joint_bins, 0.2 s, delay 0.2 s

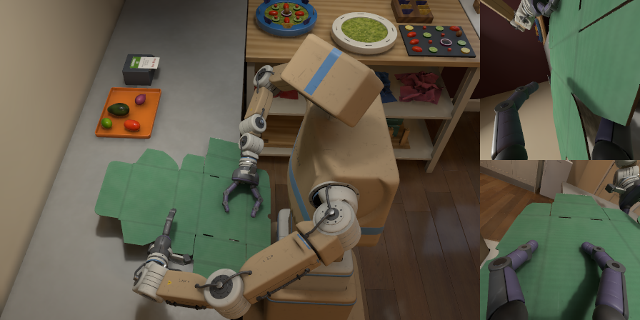R joints 42 42 -88 118 -11 -6 112, 267 17 10, 11 93 -36, 95 0 30, 72, tips 0 -45 145, 0 44 147. L joints 70 32 -87 54 -39 62 25, 470 113 70, -8 -97 -24, 15 23 -96, 72, tips 0 44 146, 0 -44 147. Torso joints 437. Base. Camera 226 843 1219, 3 -65 -76, -100 -5 0

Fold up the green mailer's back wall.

137 126 134 131 117 122 157 126 128 132 122 128 124 122 128 128 128 128 128 128 128 145 128 128 128 128 128 128 128 128 128 128
